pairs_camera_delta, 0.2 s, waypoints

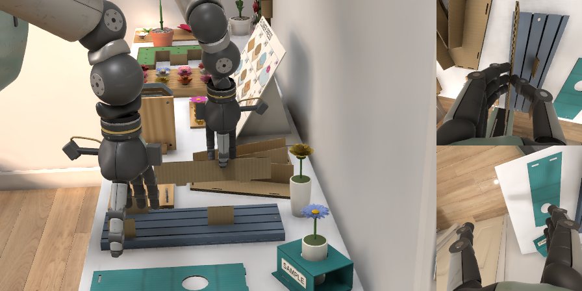R -139 119 1138, 3 92 39, 15 -39 91, 126, tips 0 -75 145, 23 74 147, 0 74 147, -23 74 147. L 9 27 1550, 1 85 52, 7 52 -85, 0, tips 0 10 145, 23 -6 146, 0 -6 146, -23 -6 147. Camera 771, -3 -92 -39

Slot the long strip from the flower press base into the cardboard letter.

R: position x=+0 y=+0 z=+0 | L: position x=+29 y=-19 z=+43 rotation rx=-0.3 ry=+6.5 rz=+2.5 grip=+1 thumb thumb_x=+0 thumb_y=-20 thumb_z=-10 index index_x=+0 index_y=+10 index_z=-5 middle middle_x=+0 middle_y=+9 middle_z=-4 ring ring_x=+0 ring_y=+13 ring_z=-6
